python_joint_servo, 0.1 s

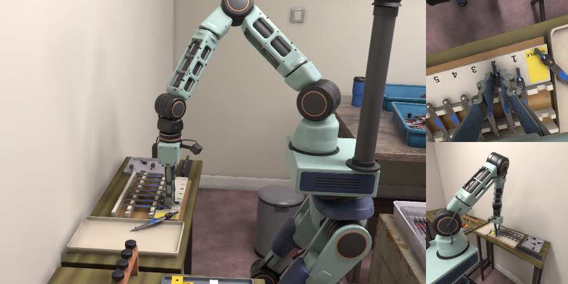R joints 25 43 40 117 -48 37 49, 451 60 839, 0 0 -100, 2 100 0, 13. Torso joints 367. Base. Camera 300 1355 1471, 2 -94 -33, -100 -3 4
arm.servo_j([0.435, 0.757, 0.704, 2.050, -0.834, 0.648, 0.858])
arm.gripper.move(0.013)
torso.move(0.367)
base.move(0.000, 0.000, 0.000)

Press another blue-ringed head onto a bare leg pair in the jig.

arm.servo_j([0.434, 0.762, 0.704, 2.041, -0.832, 0.653, 0.854])
arm.gripper.move(0.000)
